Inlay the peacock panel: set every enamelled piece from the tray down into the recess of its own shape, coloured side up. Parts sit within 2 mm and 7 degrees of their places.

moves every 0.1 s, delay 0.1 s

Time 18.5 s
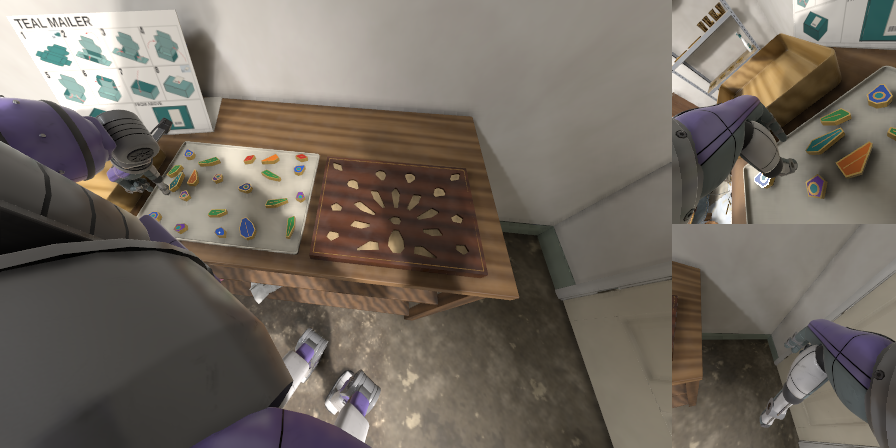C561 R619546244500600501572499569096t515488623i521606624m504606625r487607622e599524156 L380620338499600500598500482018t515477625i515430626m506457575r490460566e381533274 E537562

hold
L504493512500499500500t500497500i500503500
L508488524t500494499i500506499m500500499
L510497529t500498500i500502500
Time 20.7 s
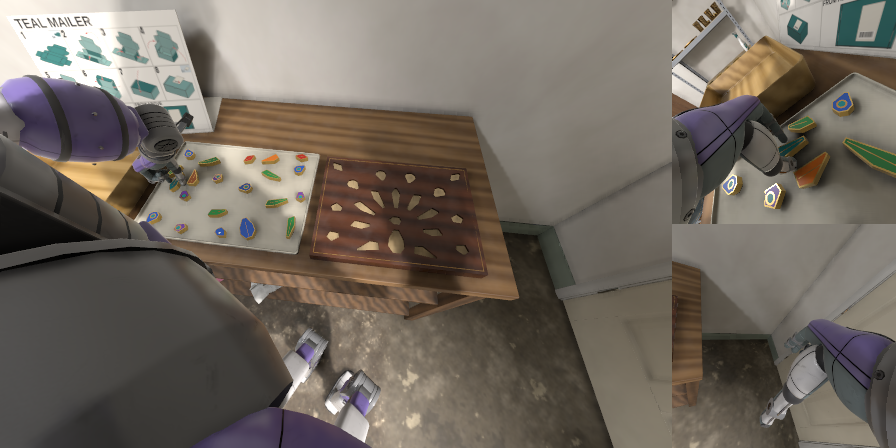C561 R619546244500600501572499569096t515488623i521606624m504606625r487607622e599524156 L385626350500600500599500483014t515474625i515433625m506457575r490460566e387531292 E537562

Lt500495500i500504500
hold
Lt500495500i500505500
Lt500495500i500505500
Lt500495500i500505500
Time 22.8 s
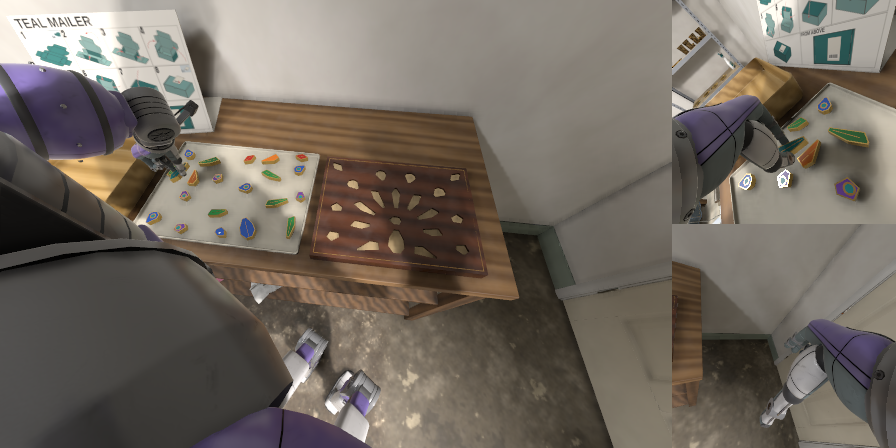C561 R619546244500600500572499569096t515488623i521606624m504606625r487607622e599524156 L396614349499600500592501462004t515467624i516439625m507456564r490458557e384529285 E537562

L558496495500533499500e501500502
L559498494500534500500e503499508
L559500494500534500500e505501512
L558500494499533499500
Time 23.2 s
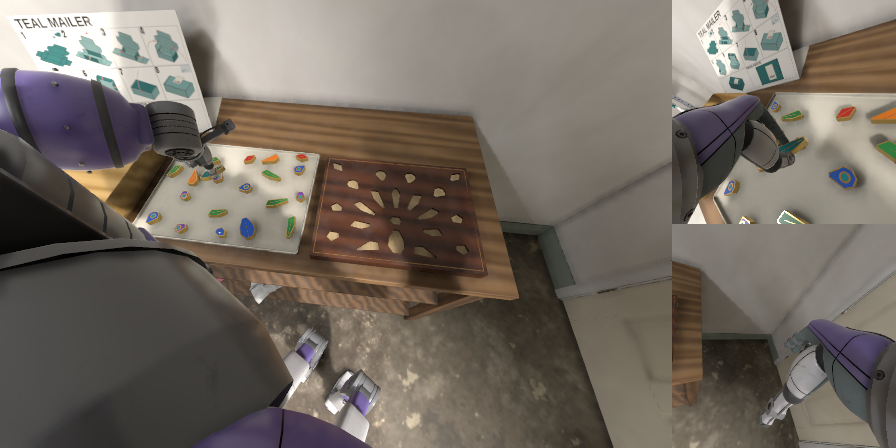C561 R619546244500600501572499569096t515488623i521606624m504606625r487607622e599524156 L420612347499600500564501423004t515467624i516439625m507455563r490457556e384528286 E537562

L558500494499533499500
L558500494500534499500
L558501494500534499500
L559500494500534499500
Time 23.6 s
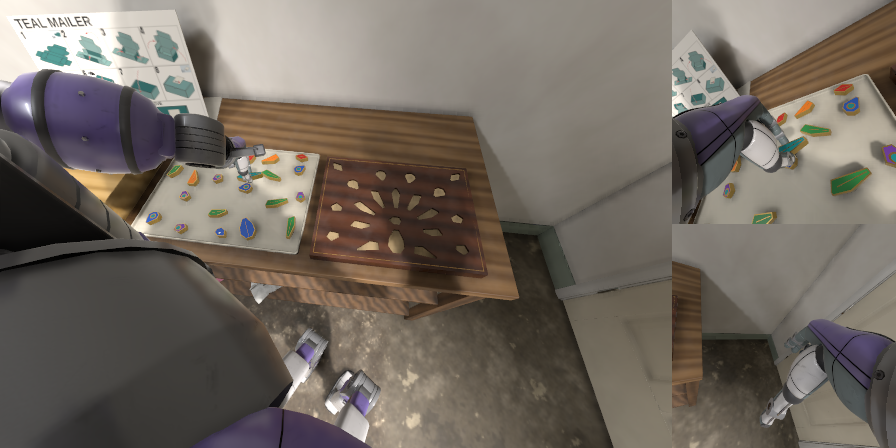C561 R619546244500600500572499569096t515488623i521606624m504606625r487607622e599524156 L445613345499600500519500402004t515467624i516439625m507455563r490457556e388528294 E537562

L557499494499533499500
L559499494500534500500
L559500494500534500500
L559500494500533499500
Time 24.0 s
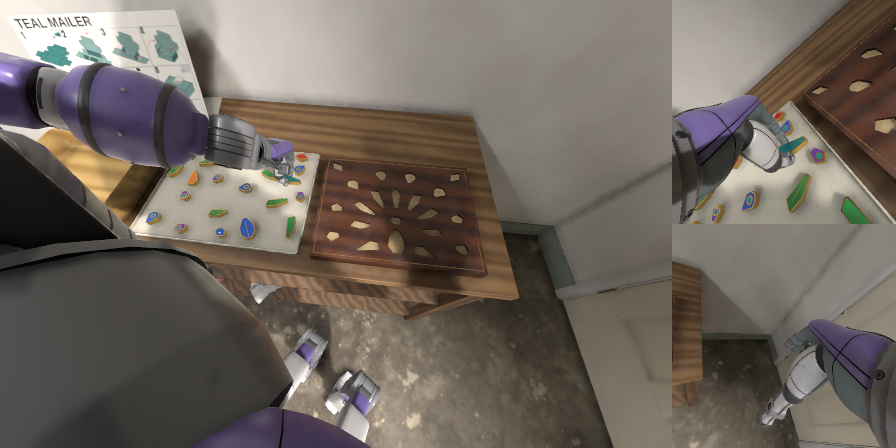C561 R619546244500600500572499569096t515488623i521606624m504606625r487607622e599524156 L470613343499600500469500405004t515467624i516439625m507455563r490457556e395530305 E537562

L558500495499533499500
L558500495499533499500e533503530
L557499495500533499500e538499530
L557498495500533499500
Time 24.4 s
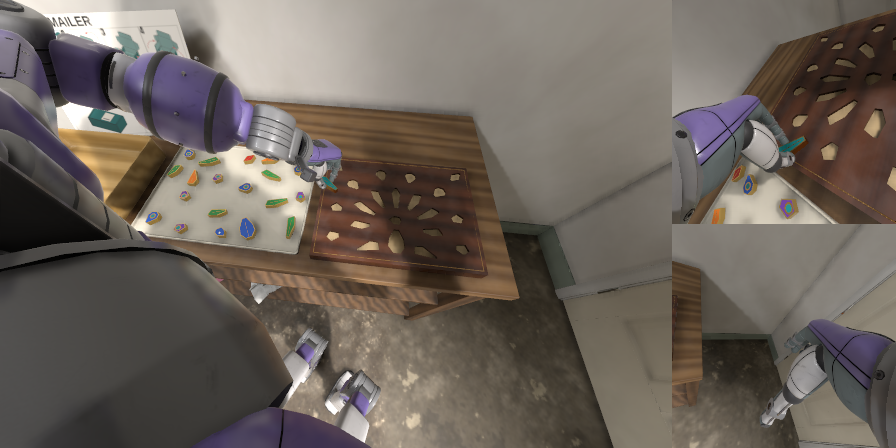C561 R619546244500600500572499569096t515488623i521606624m504606625r487607622e599524156 L492613341499600499432499427004t515467624i516439625m507455563r490457556e407532318 E537562

L557499494500533500500
L558500494500534500500
L556501494500533499500
L550504496500529499500e554493516
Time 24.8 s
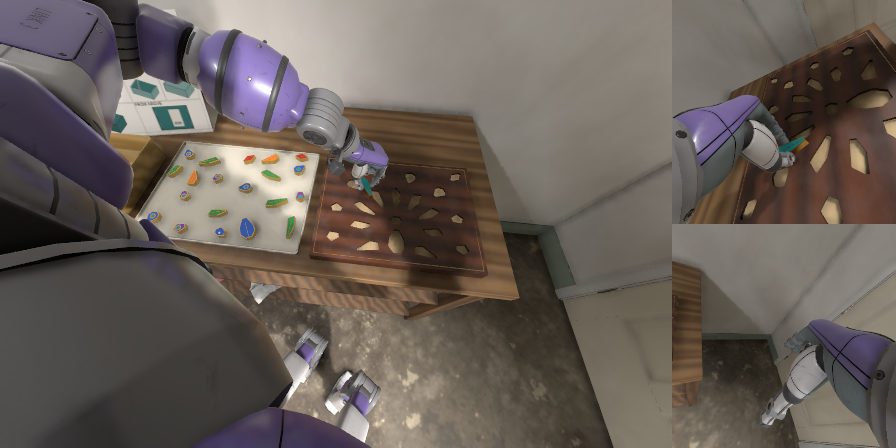C561 R619545244500600500572499569096t515488623i521606624m504606625r487607622e599524156 L520613338499600499403499474004t515467624i516439625m507455563r490457556e427530331 E537562

L541507497500523499500e545502510
L530509497500517499500e532510505
L519510497500512500500
L510505499500506500500
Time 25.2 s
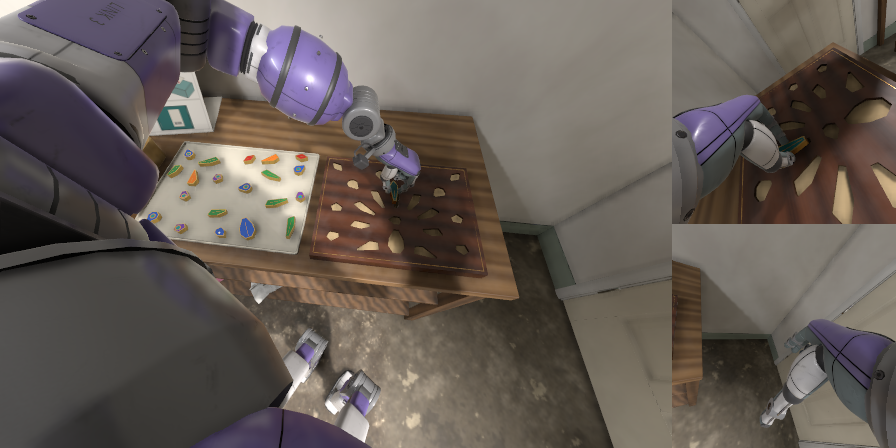C561 R619546244500600500572499569096t515488623i521606624m504606625r487607622e599524156 L536616337500600499400500505004t515467624i516439625m507455563r490457556e447530336 E537562

L503503500500502500500
L500502500
L499502500
L500501500
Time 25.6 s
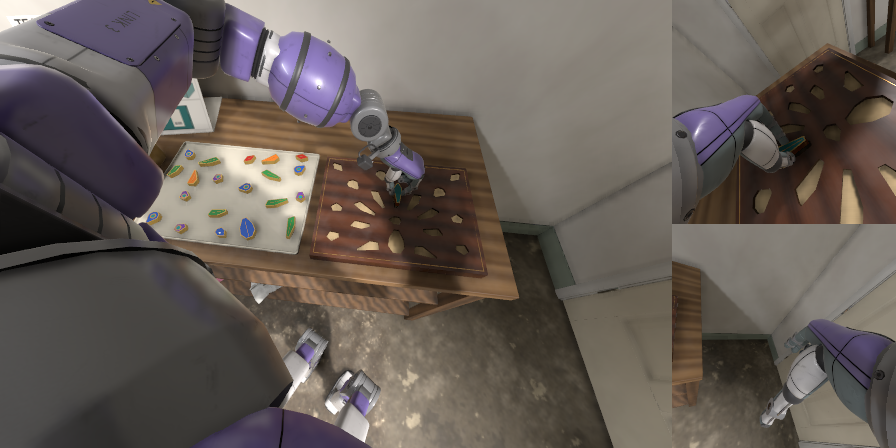C561 R619546244500600501572499569096t515488623i521606624m504606625r487607622e599524156 L538618337499600499400499509004t515467624i516439625m507455563r490457556e450532336 E537562

hold
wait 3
L500501500
L500502499500500499500
L500503499
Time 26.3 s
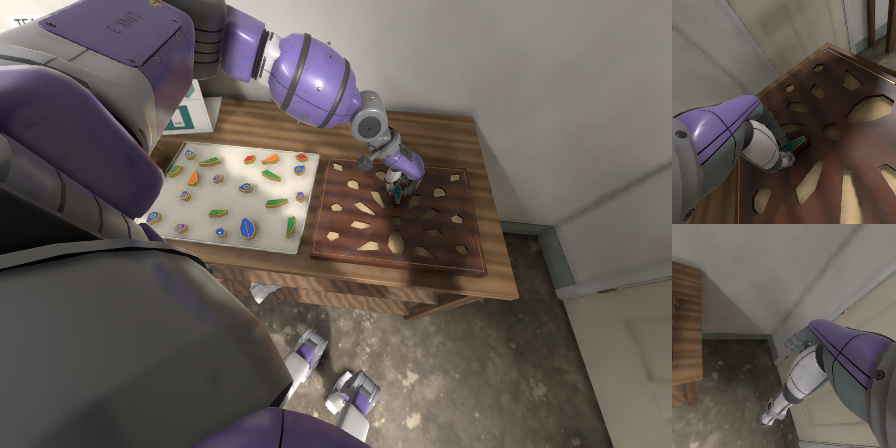C561 R619546244500600501572499569096t515488623i521606624m504606625r487607622e599524156 L538618337500600499400500509004t515467624i516439625m507455563r490457556e450533336 E537562

L499503500
L500503500
L500502500
hold
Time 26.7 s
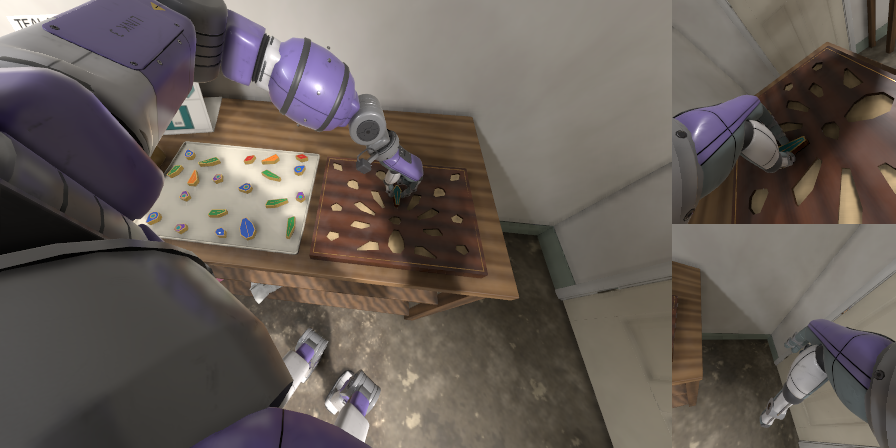C561 R619546244500600501572499569096t515488623i521606624m504606625r487607622e599524156 L538620337500600499400500509004t515467624i516439625m507455563r490457556e450533336 E537562

hold
Lt502485495i502514495
L500501500t501494498i501506498
L500500500t500501500i500499500
L500498500t500501500i500499500
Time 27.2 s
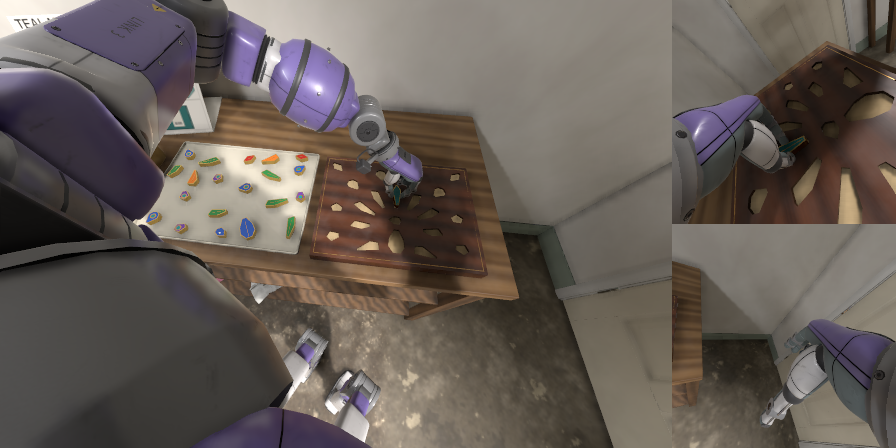C561 R619546244500600501572499569096t515488623i521606624m504606625r487607622e599524156 L538620337500600499400500509005t515467624i516439625m507455563r490457556e450534336 E537562

L500493500t500501500i500499500
L499488500t500502500i500498500
L492487498500501500500t500506500i500495500m500500502r500501502
L482489497500502500500t500511500i499489500m500503504r500501505
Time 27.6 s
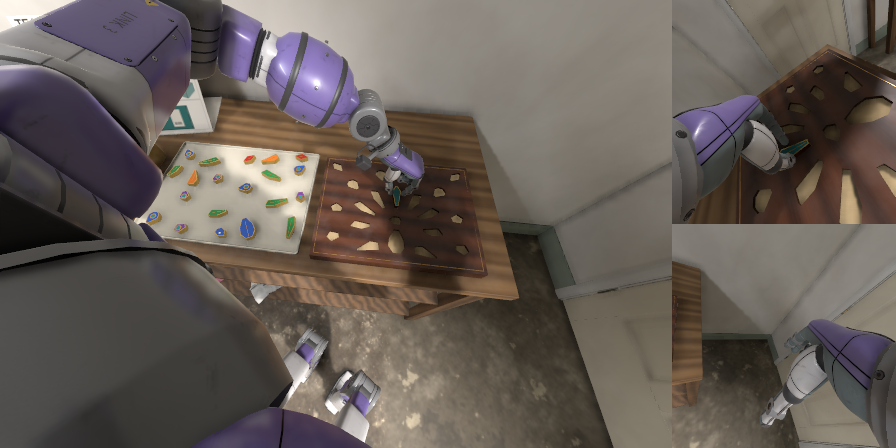C561 R619546244500600501572499569096t515488623i521606624m504606625r487607622e599524156 L537616337500600500400500509009t515470624i516436625m507455563r490457556e449532336 E537562

L469493496500503500500t500513500i499488500m500502508r500501505
L458495494500503500500m500501507r500501505e461494492
L450497492500504500500m500499506r500501505
L445498491500505501500m500499504r500501504
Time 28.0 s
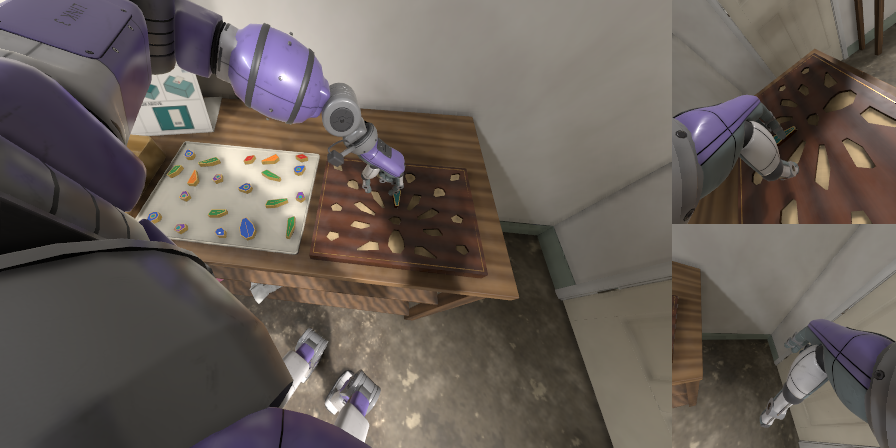C561 R619546244500600501572499569096t515488623i521606624m504606625r487607622e599524156 L523613334501600500401501513027t515483624i515424625m507457571r490458562e437530334 E537562

L441500491500505501500i500499500r500501503
L443500491500505500500
L443500491499505500500
L443500491499505501500
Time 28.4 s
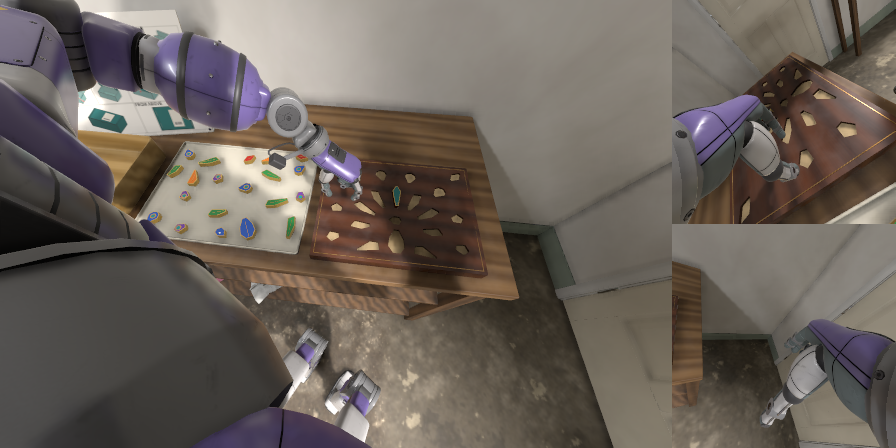C561 R619546244500600501572499569096t515488623i521606624m504606625r487607622e599524156 L498613330501600501402501520029t515484624i515423625m507457574r490460566e414530324 E537562

L443500492500505501500
L442501492500505501500
L441501491499505501500e466501455
L443500491499505500500
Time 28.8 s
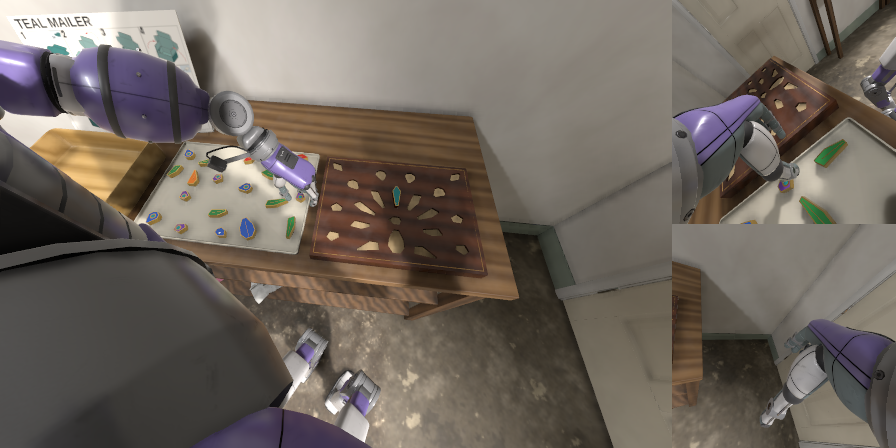C561 R619546244500600501572499569096t515488623i521606624m504606625r487607622e599524156 L474613326500600500404500527029t515484624i515423625m507457574r490460566e396530307 E537562

L443500492500505500500
L442501492500505501500
L442501492500505501500
L443501492500505501500e488500465
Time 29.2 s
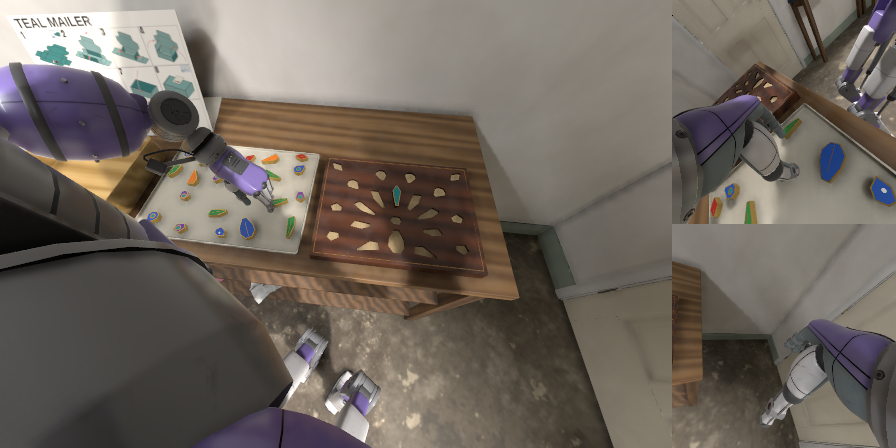C561 R619545244500600501572499569096t515488623i521606624m504606625r487607622e599524156 L449613322501600500406501534029t515484624i515423625m507457574r490460566e385530288 E537562

L441500492500505501500e491501468
L442500492499505501500e493501471
L442500492499505501500
L443502493500505501500
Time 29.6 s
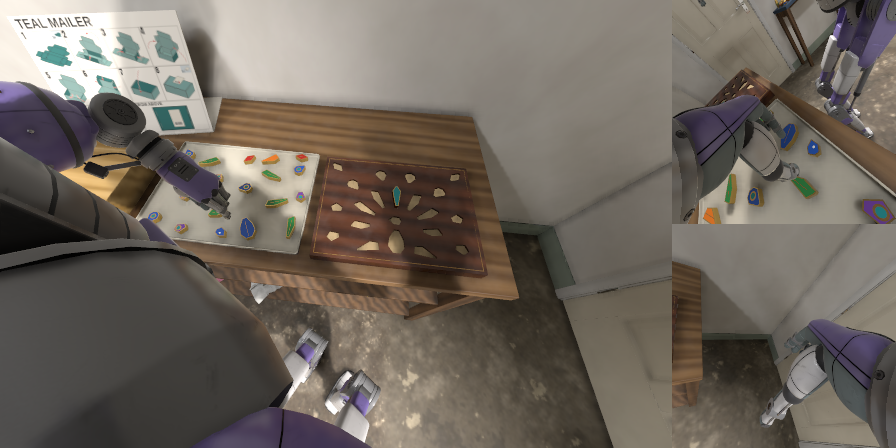C561 R619546244500600501572500569096t515488623i521606624m504606625r487607622e599524156 L425613318501600500408501540029t515484624i515423625m507457574r490460566e381531273 E537562

L449507493500505501500
L456512494500504501500
L467516496500503501500
L478517498500502501500
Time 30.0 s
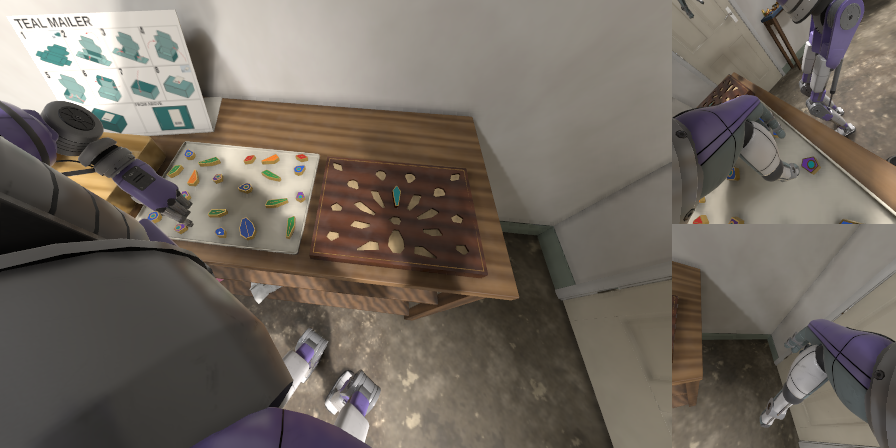C561 R619546244500600501572499569096t515488623i521606624m504606625r487607622e599524156 L404616314501600500411501546029t515484624i515423625m507457574r490460566e380531267 E537562

L487513499
L495507500
hold
hold
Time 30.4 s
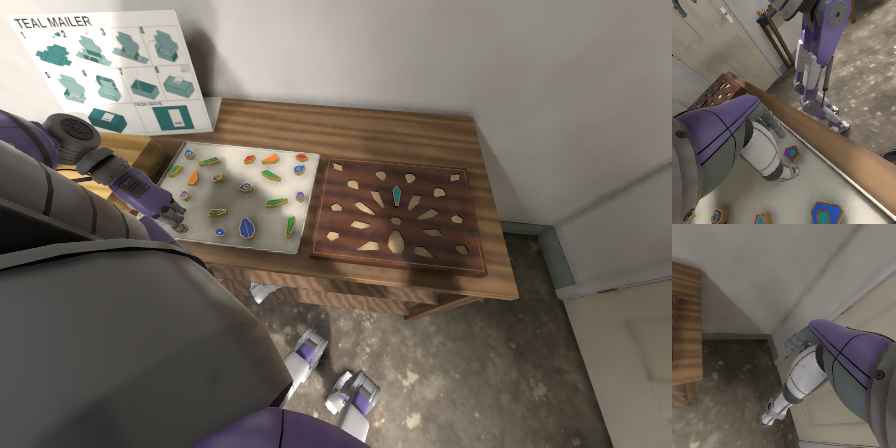C561 R619546244500600501572499569096t515488623i521606624m504606625r487607622e599524156 L400621314501600500412500547029t515484624i515423625m507457574r490460566e380532269 E537562

L500500500
hold
Lt500497500i500503500
L500502500t500495500i500505500
L500505500t500495500i500505500
L500506500t500496500i500505500
L500506500t500496500i500505500
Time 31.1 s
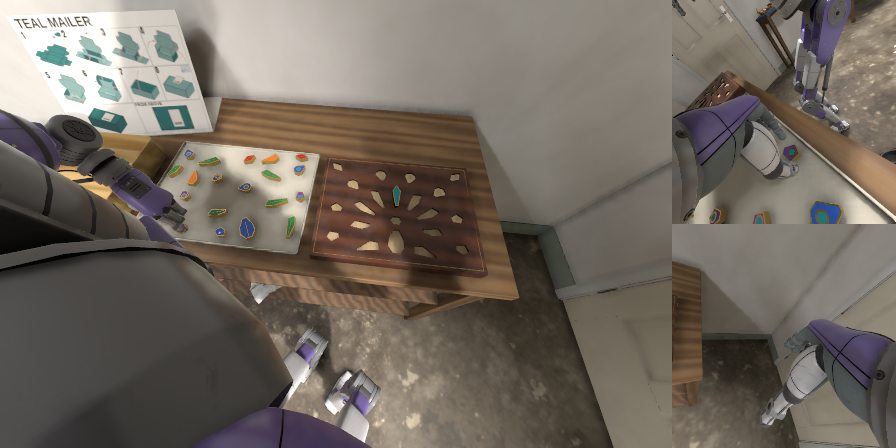C561 R619546244500600501572499569096t515488623i521606624m504606625r487607622e599524156 L399622314500600500412500547023t515480624i515427625m507457574r490460566e380533269 E537562

L500506500t500496500i500505500
L500506500t500496500i500505500
L500505500t500496500i500505500
L500503500t500496500i500505500
